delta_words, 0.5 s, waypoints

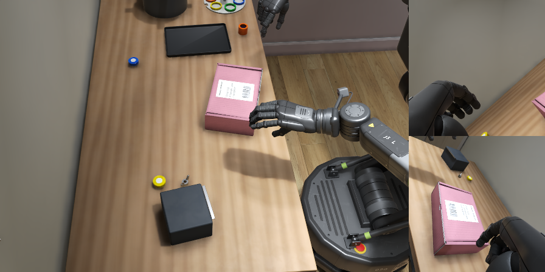R 216 865 1130, -10 99 -10, -70 -14 -70, 41, tips 15 8 124, 15 85 125, 6 44 74, -10 40 66, -21 39 60. L 161 852 721, -59 79 16, 77 61 -20, 62, tips 15 -8 124, 21 -85 125, 4 -86 125, -12 -85 122, -28 -88 109. Base. Camera 1836, 0 78 63, 100 0 0

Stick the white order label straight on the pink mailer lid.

done
